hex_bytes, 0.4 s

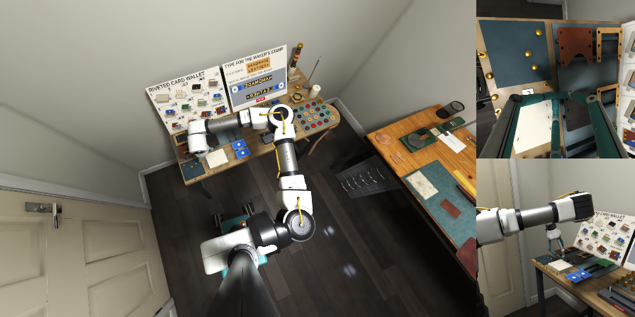R -208 930 391, -12 96 26, 24 -23 94, 1, tips 0 -7 199, 6 4 200, -6 4 199. Camera 967, 0 93 36, 100 0 0

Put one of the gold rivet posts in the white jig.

7978057119556A5AC9FFF800800800800800800800800800
